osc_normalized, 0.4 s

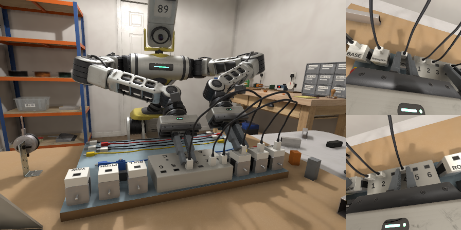R 612 -25 81, 77 5 -64, 6 -100 0, 15. L 599 130 100, 76 6 -64, 8 -100 0, 15. Base. Camera 1002 -168 285, -94 25 -22, 25 97 3

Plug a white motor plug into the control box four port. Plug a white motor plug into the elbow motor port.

[-0.007, -0.002, 0.079, 0.004, -0.035, -0.004, 0.46, -0.001, -0.001, 0.074, -0.002, -0.029, 0.004, 0.46, 0.000, 0.000, 0.000]
